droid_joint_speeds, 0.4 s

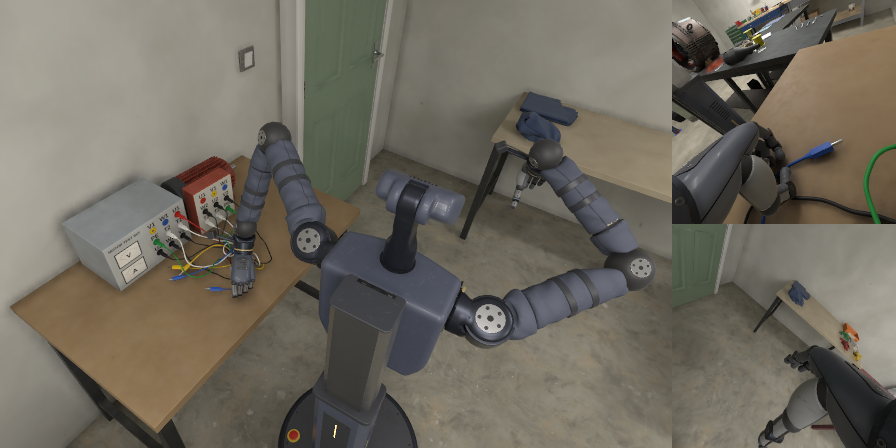R joints 119 47 -78 106 -94 97 -122, 506 -186 397, 0 0 -100, 100 0 0, 96, tips 15 -12 123, 21 106 124, 4 106 125, -13 107 122, -28 104 102. L joints 131 45 124 122 -11 27 -15, 27 497 -3, -14 16 -98, 75 66 0, 5, tips 18 -33 106, 18 -61 108, 7 -44 74, -10 -40 66, -22 -39 60. Torso joints 657. Base. Camera -583 -149 1107, 66 32 -68, 49 -87 7

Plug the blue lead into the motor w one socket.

[0.00, 0.00, 0.00, 0.00, 0.00, 0.00, 0.00, 0.00, 0.000, 0.000, 0.000, 0.000, 0.000, 0.000, 0.000, 0.000, 0.000, 0.000, 0.000, 0.000, 0.000, 0.000, 0.000, 0.06, 0.10, -0.10, -0.12, -0.01, 0.06, -0.08, 0.95, 0.000, 0.000, 0.000, 0.000, 0.000, 0.000, 0.000, 0.000, 0.000, 0.000, 0.000, 0.000, 0.000, 0.000, 0.000, 0.000, 0.000, 0.000, 0.000]
